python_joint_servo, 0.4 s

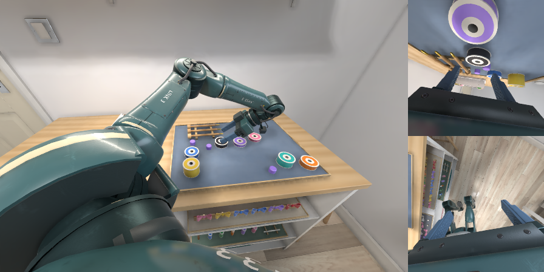R joints -15 136 41 93 -44 102 -148, 379 -295 1107, 0 0 -100, 0 -100 0, 110. L joints 107 33 -126 77 -82 115 164, 454 358 844, -46 58 -67, -78 -62 0, 72. Torso joints 242. Base. Head 49 37. Camera 86 65 1185, 53 60 -60, 75 -66 0
right.servo_j([-0.263, 2.372, 0.722, 1.626, -0.764, 1.783, -2.589])
right.gripper.move(0.110)
left.servo_j([1.871, 0.583, -2.194, 1.350, -1.430, 2.003, 2.857])
left.gripper.move(0.072)
torso.move(0.242)
base.move(0.000, 0.000, 0.000)
head.move(0.852, 0.646)

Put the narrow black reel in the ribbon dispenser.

left.servo_j([1.802, 0.567, -2.200, 1.313, -1.444, 1.953, 2.865])
